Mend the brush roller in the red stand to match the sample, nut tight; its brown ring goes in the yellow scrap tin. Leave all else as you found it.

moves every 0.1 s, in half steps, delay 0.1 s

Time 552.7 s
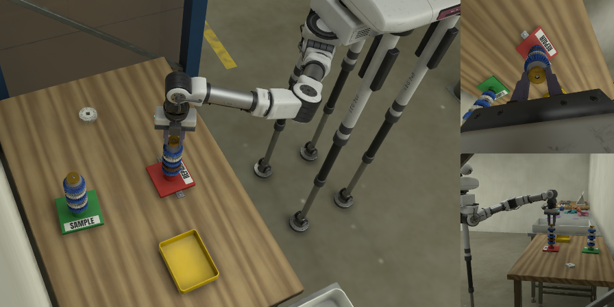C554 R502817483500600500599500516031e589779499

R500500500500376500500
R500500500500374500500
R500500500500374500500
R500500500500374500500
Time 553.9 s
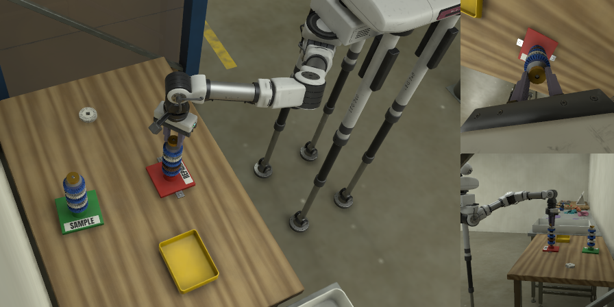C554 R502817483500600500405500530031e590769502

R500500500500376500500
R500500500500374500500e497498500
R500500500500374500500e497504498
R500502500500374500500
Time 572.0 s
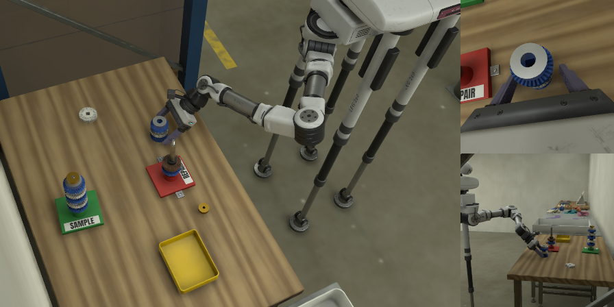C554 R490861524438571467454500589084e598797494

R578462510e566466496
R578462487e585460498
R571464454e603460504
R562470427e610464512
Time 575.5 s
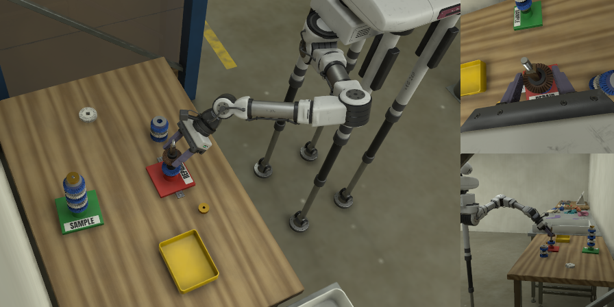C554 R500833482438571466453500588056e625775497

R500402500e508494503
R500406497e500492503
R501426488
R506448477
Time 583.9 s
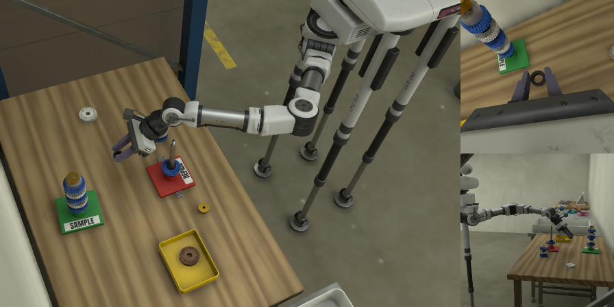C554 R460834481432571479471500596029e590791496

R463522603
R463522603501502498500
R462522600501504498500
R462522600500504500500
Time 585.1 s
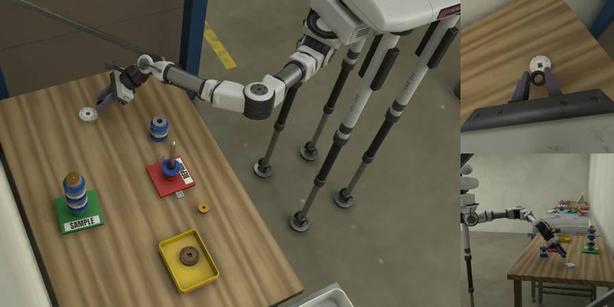C554 R438848539432571484477500597029e560794511

R499518502
hold
hold
hold
R488502496
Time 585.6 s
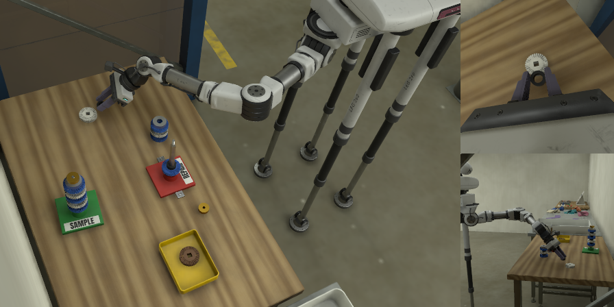C554 R438852540431571484477500597029e559797511

R476506492
R459510488
R451512485
R459516488499500502500
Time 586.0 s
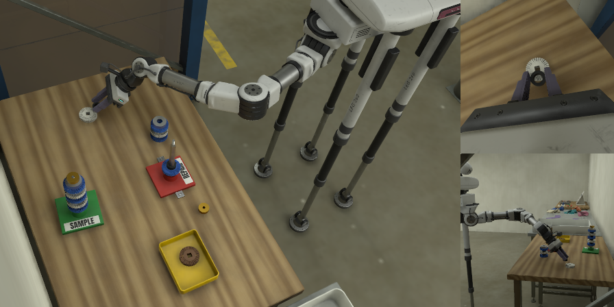C554 R434853538432571484477500597029e556798514

R476520492
R490522497
R496520499
R500514500
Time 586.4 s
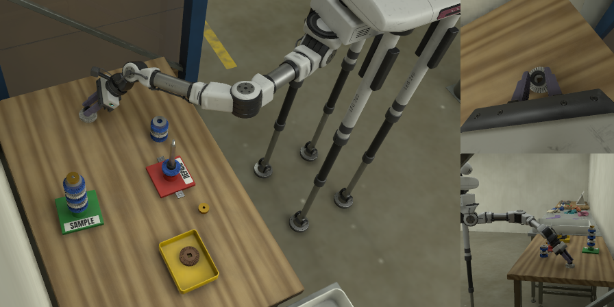C554 R427856536431571483476500597029e552801517

hold
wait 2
R500500500500500500539
hold
hold
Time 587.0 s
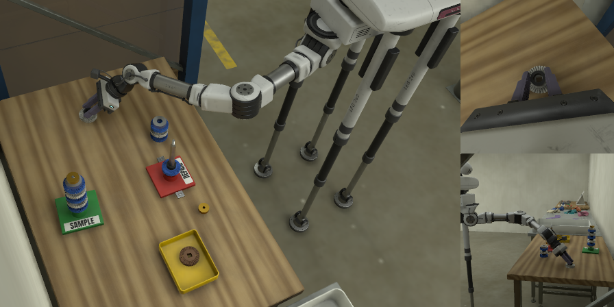C554 R427858536431570483477500597029e552802517

hold
hold
hold
hold
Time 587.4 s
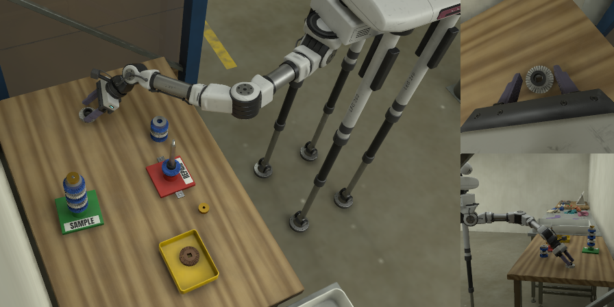C554 R427858536431570483477500597068e552802517

hold
R500502500
R499508502
R497514500
R498516499500498500500
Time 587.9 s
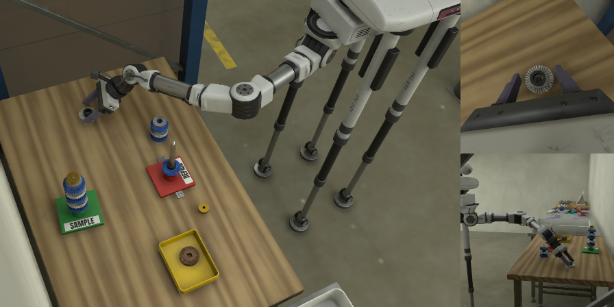C554 R427859537431570483477500597068e552803517

R501516498
R500510500
hold
hold
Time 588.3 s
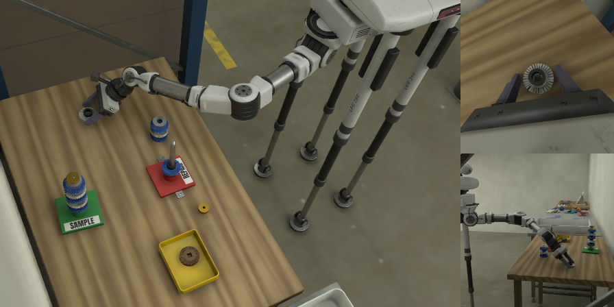C554 R427862536431570483476500597068e552804518

R501500498500500500485
hold
R500500500
hold
hold
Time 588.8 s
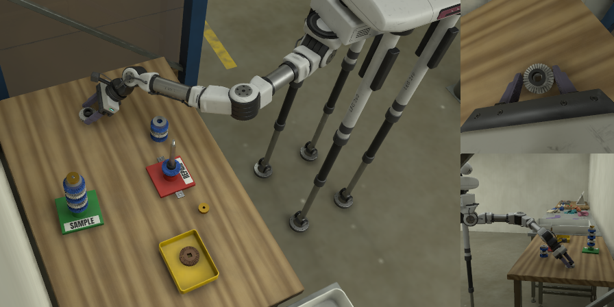C554 R427862536431570483476500597057e552804518

hold
R500500500500500500494
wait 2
R500488500
R502472497
R513448490
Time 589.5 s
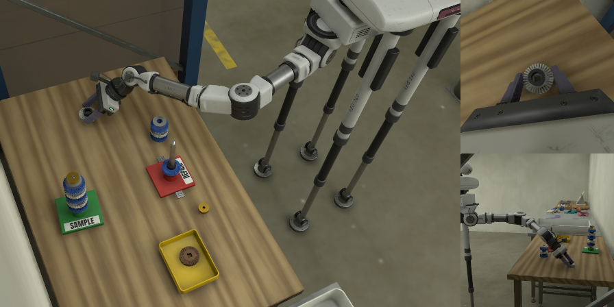C554 R427860536431570483476500597056e552804518

R529432479500498500500e526452477
R548428464500494500500
R565432452500492500500
R573438445501492498500
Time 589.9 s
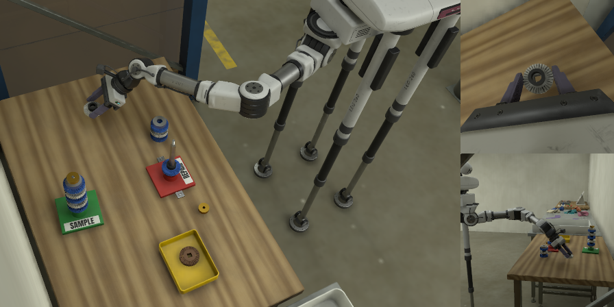C554 R435847531432570481473500596056e557796513

R576438442501492498500
R577436443500492500500
R577436443500492500500
R574438444500492500500
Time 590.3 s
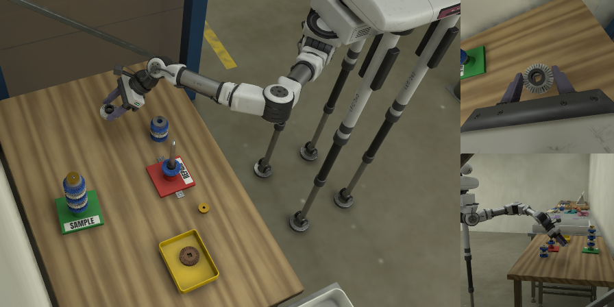C554 R450834519433570477468500595056e573787504

R574438444501492498500
R574438444500492500500
R577438443500492500500e581462487
R578442442500492500500e583462491
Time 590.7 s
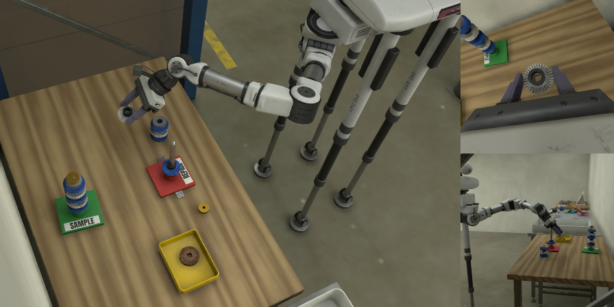C554 R466821508434570473462500593056e589780499

R580446440501492498500
R581454439500492497500
R582460437498492499500
R584468438500492500500
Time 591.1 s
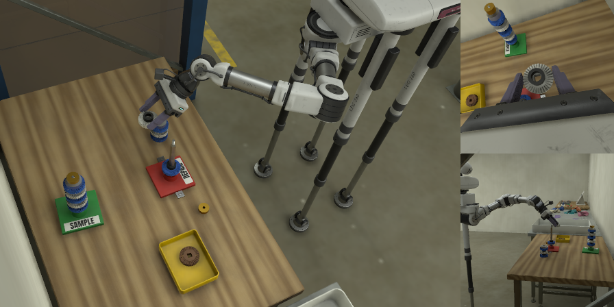C554 R483810495436571470457500590056e607774497

R582478440500492500500
R567492450500494500500
R548504464500496500500
R526518480
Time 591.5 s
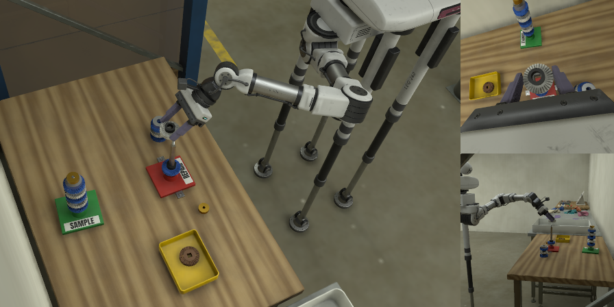C554 R498806484437570467453500588056e623773497

R511524493
R501518498
hold
hold
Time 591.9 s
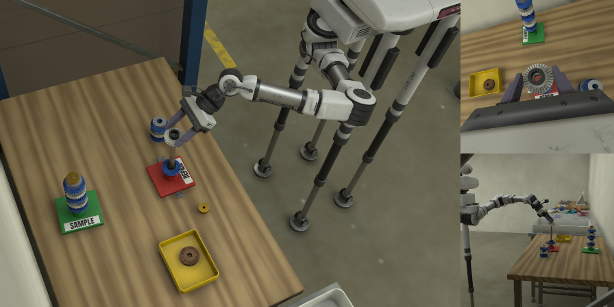C554 R500810482438571466452500588056e627775497

hold
R498510499
R498520499
R500528500
R500532500
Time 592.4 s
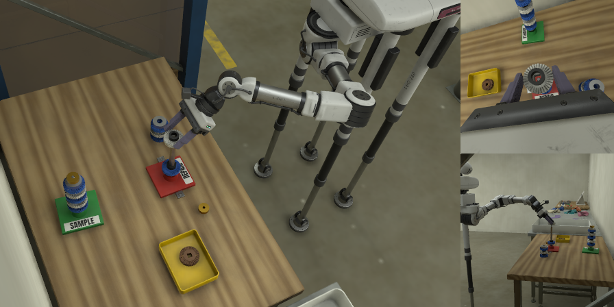C554 R500812482438571466452500588056e627776497

R500534500
R500534500
R500544500
R500556500
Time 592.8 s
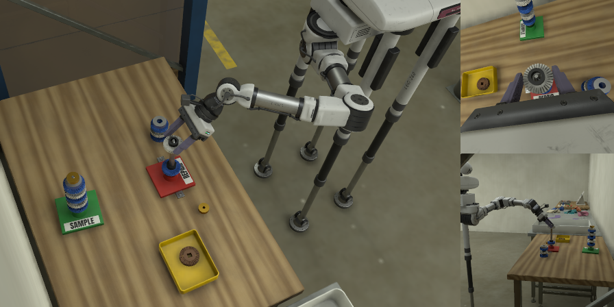C554 R500820482438571466452500588056e627780496

R500570500
R500578500
R500572500e499532494
R500560500
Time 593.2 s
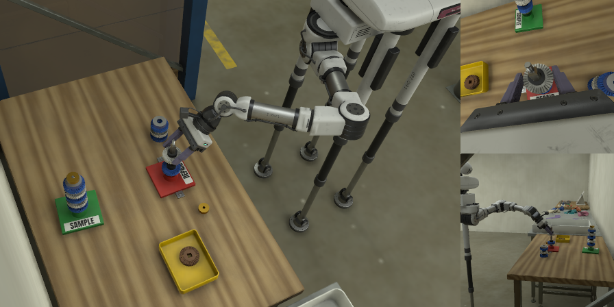C554 R500835482438571466452500588056e626787494

R500542500
R502528501
R502514501
hold
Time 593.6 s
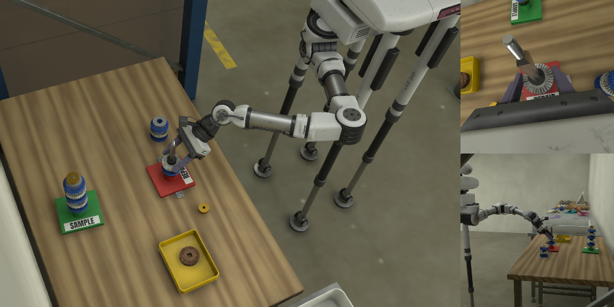C554 R500843482438571466452500588056e626792493

hold
R500500500500500500518
hold
hold
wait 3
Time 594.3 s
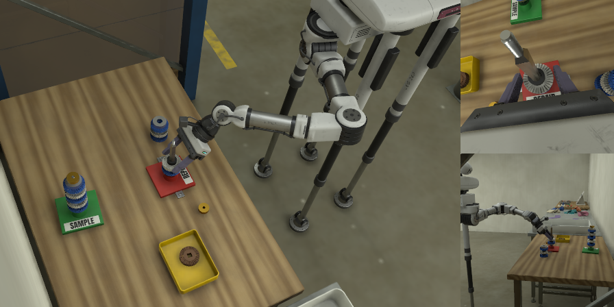C554 R500843482438570466452500588062e626792493

R501500498500500500510
R509496505
R521490512
R539478525
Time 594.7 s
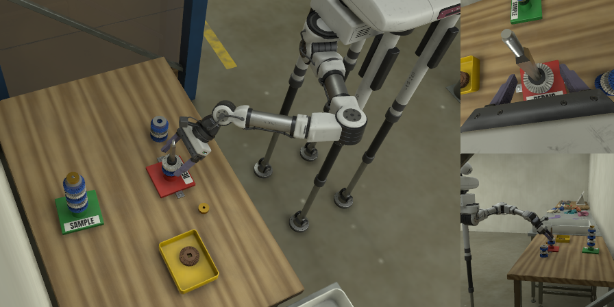C554 R501843482438571466452500588084e627792493

R549472538
R540472556
R520482572
R488494584e465484496
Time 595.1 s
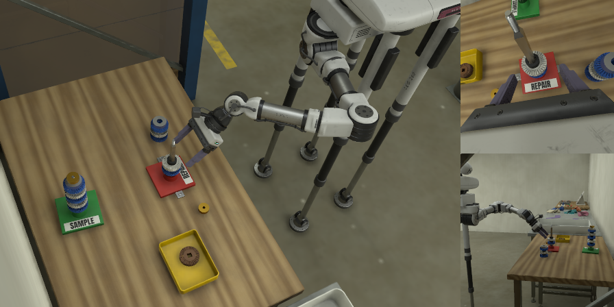C554 R509838490438570466452500588084e635789495

R464504591
R449508595
R449510592
R451510586
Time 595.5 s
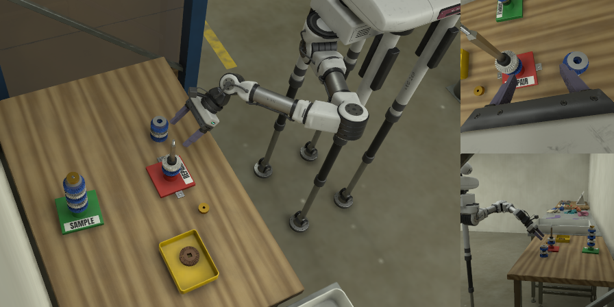C554 R504838508438570466452500588084e623788494

R457508575e412496502
R468506554e436496504
R480502532
R492502514
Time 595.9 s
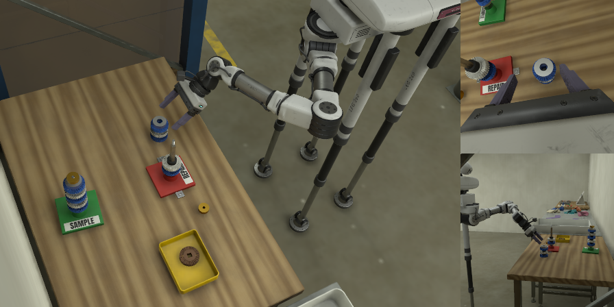C554 R495839524438570466452500588084e606788494

hold
R500500500
hold
hold
R498508499
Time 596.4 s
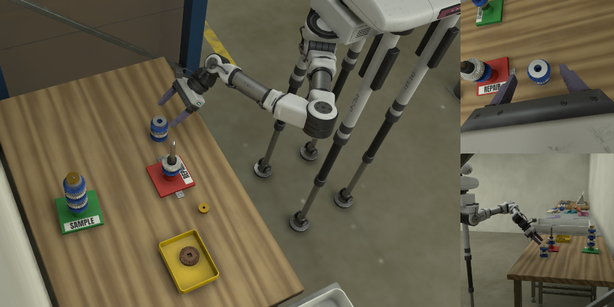C554 R494839526438570466452500588084e604788494

R494520498
R488540496
R483554492
R480564490
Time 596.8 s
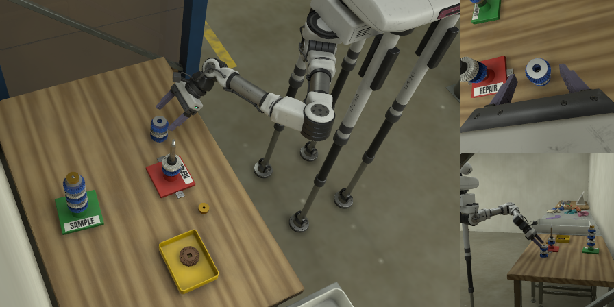C554 R492845525438571466452500588084e602791494

R481564488500500500490
R483558492e484532501
R487546495e486524502
R491534495e492518501
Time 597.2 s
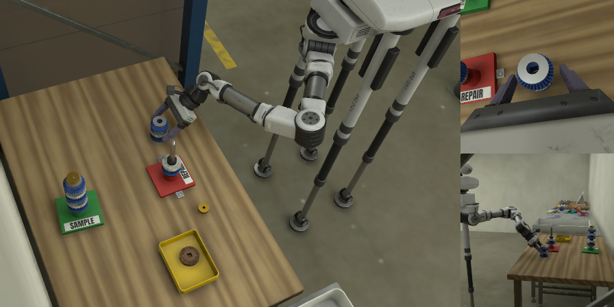C554 R489857523438571466452500588084e599799493

R494524495
R497512498
hold
hold
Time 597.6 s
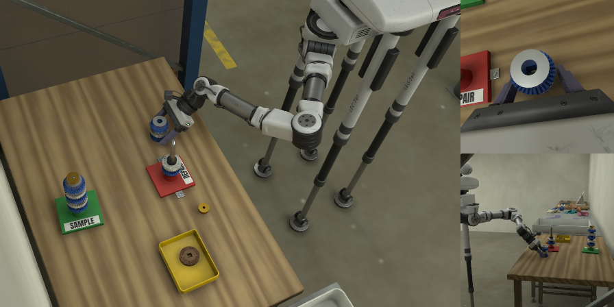C554 R487862522438571466452500588074e598802494

R500498500501500498478
hold
hold
hold
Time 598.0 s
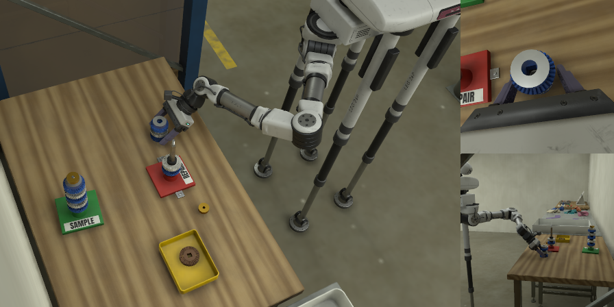C554 R487862522438571467452500588074e597802494

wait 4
R500502500500500500494
hold
hold
R500488500
R500470500
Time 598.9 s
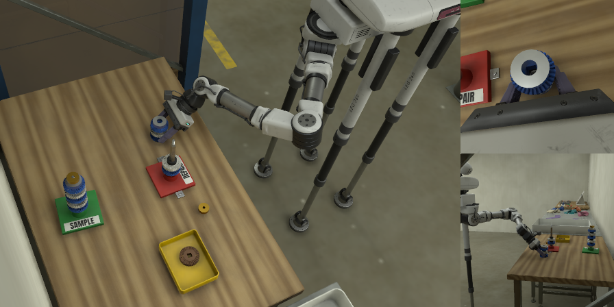C554 R487862522438571466452500588057e597802494

R498438499
R501414498e509444502
R503396490e519434502
R507392478e532436502
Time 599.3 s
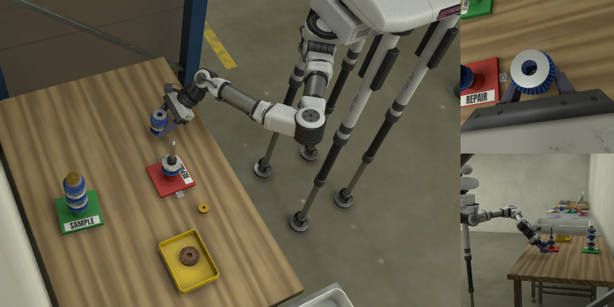C554 R487851522438571467452500588057e599795494

R514396460e543442503
R517402445e556448503
R520408432
R522412426
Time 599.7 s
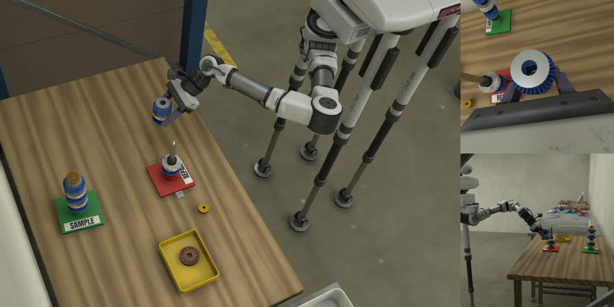C554 R490829515438571467453500588057e607783494

R525416423
R525420423499500502500
R525432416
R528450413
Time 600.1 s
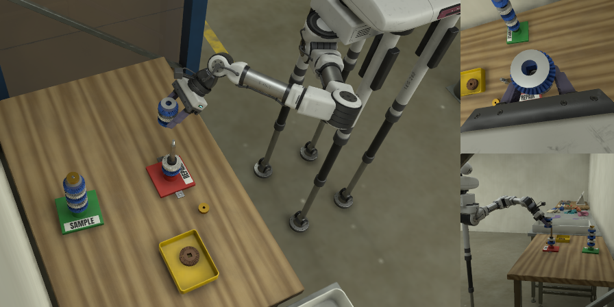C554 R495812499438571467453500588057e618777496

R523480424
R519506444
R510524467
R504528485
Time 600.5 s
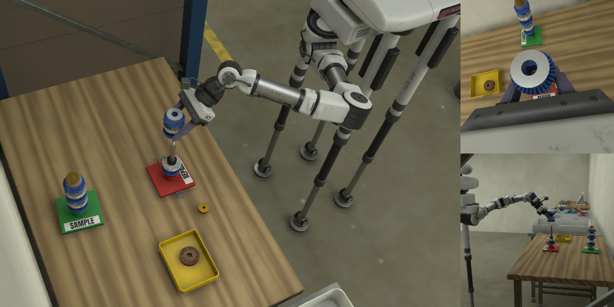C554 R499805485438571467453500588057e625778496

R500518497
hold
hold
hold
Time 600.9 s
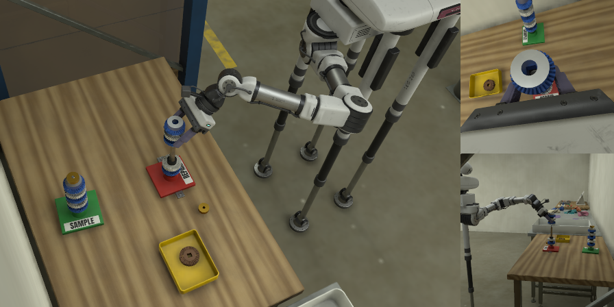C554 R500810482438571466453500588057e626781495

R502510501
R500520503
R500528500
R500530500
R502532501
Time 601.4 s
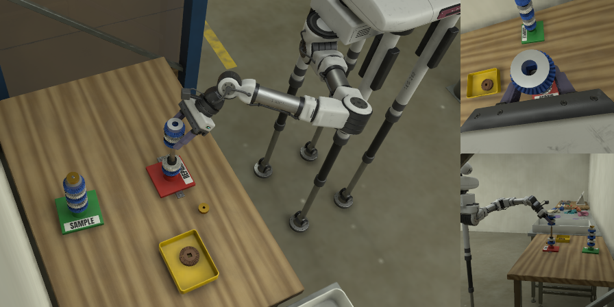C554 R500813482438571466453500588057e626782495

R502534501
R500538500
R500544500
R500546500
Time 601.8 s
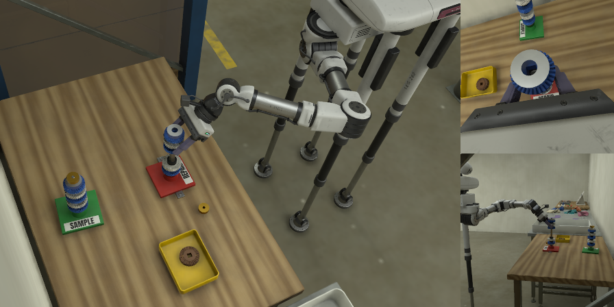C554 R500821482438571466453500588057e626786494

R502550501
R500548500
R500544500
R502534501e501514498
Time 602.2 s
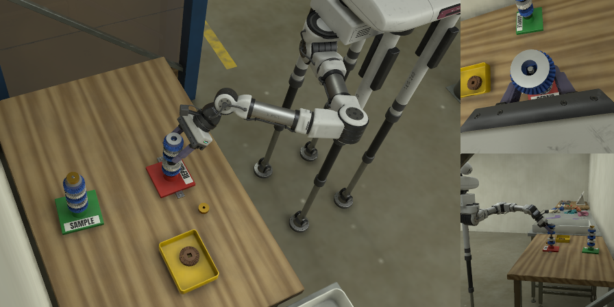C554 R500831482438571466453500588057e626792493

R502524501e503504500
R500512500e500502500
hold
hold
